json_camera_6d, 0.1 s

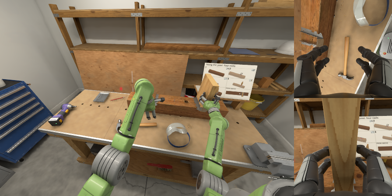R 449 -18 749, 18 -64 74, 98 11 -14, 31, tips 19 -23 145, 18 23 145, -18 23 145, -18 -23 145. L 30 84 661, 17 50 85, 6 85 -52, 76, tips 18 46 147, 18 -46 147, -18 -46 147, -18 46 147. Base. Camera 707, 0 -78 -62
{"right": {"position": [0.449, -0.018, 0.749], "rotation": [-0.009, -0.758, -0.652, 0.983, 0.112, -0.143], "gripper": 0.031, "thumb": [0.019, -0.023, 0.145], "index": [0.018, 0.023, 0.145], "middle": [-0.018, 0.023, 0.145], "ring": [-0.018, -0.023, 0.145]}, "left": {"position": [0.030, 0.084, 0.661], "rotation": [0.983, -0.142, -0.118, 0.061, 0.854, -0.517], "gripper": 0.076, "thumb": [0.018, 0.046, 0.147], "index": [0.018, -0.046, 0.147], "middle": [-0.018, -0.046, 0.147], "ring": [-0.018, 0.046, 0.147]}, "base": [0.000, 0.000, 0.000]}

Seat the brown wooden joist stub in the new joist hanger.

{"right": {"position": [0.449, -0.017, 0.745], "rotation": [-0.011, -0.751, -0.660, 0.983, 0.111, -0.143], "gripper": 0.016, "thumb": [0.018, 0.003, 0.134], "index": [0.018, -0.013, 0.126], "middle": [-0.019, -0.012, 0.129], "ring": [-0.019, 0.011, 0.130]}, "left": {"position": [0.030, 0.084, 0.660], "rotation": [0.983, -0.143, -0.119, 0.062, 0.854, -0.517], "gripper": 0.076, "thumb": [0.019, 0.046, 0.146], "index": [0.018, -0.047, 0.147], "middle": [-0.018, -0.046, 0.147], "ring": [-0.018, 0.046, 0.147]}, "base": [0.000, 0.000, 0.000]}
